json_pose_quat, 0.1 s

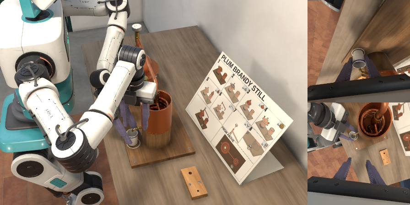R 330 -301 239, 0 0 -100, 90 -44 0, 54. L 329 -190 55, 34 -36 -87, 72 69 0, 42. Base. Camera 232 -1089 1053, 15 72 -67, 98 -21 -1
{"right": {"position": [0.330, -0.301, 0.239], "rotation": [0.001, -0.849, -0.528, 0.000], "gripper": 0.054}, "left": {"position": [0.329, -0.190, 0.055], "rotation": [0.233, 0.379, 0.890, -0.101], "gripper": 0.042}, "base": [0.000, 0.000, 0.000]}

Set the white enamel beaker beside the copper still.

{"left": {"position": [0.332, -0.192, 0.052], "rotation": [0.235, 0.379, 0.889, -0.103], "gripper": 0.032}}
